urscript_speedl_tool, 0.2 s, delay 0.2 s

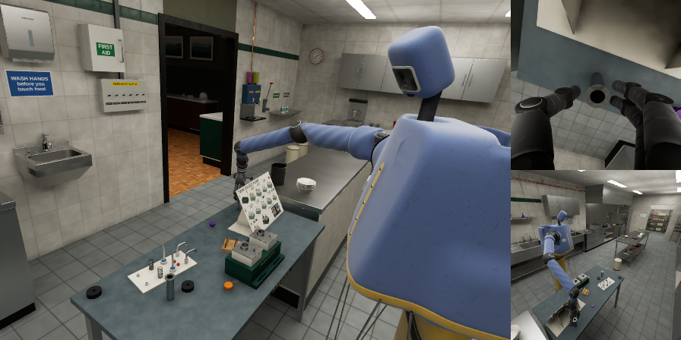R -40 815 1730, 0 100 0, -23 0 -97, 52, tips 0 -38 176, 15 37 178, -15 36 178. Base. Camera 921, 3 34 94, 100 -8 0

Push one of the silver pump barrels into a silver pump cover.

speedl(in_tool([0.000, 0.000, 0.000, 0.00, 0.00, 0.00]), a=5)
rq_move(186)
set_thumb([0.000, 0.009, 0.000])
set_index([0.000, -0.011, 0.000])
set_middle([0.000, -0.008, 0.000])
set_base([0.000, 0.000, 0.00])
